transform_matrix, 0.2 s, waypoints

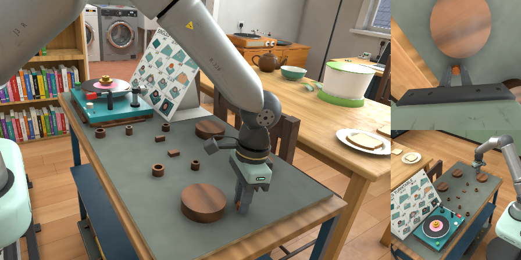R 538 -257 829, 0 0 -100, 34 94 0, 21. Base. Camera 155 -609 1249, 51 74 -44, 85 -53 8
matrix: -0.939 0.344 -0.003 0.538 0.344 0.939 0.000 -0.257 0.003 -0.001 -1.000 0.829; gripper: 0.021
base: 0.000 0.000 0.000

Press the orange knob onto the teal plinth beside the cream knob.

matrix: -0.948 0.319 -0.003 0.537 0.319 0.948 0.000 -0.253 0.003 -0.001 -1.000 0.850; gripper: 0.000
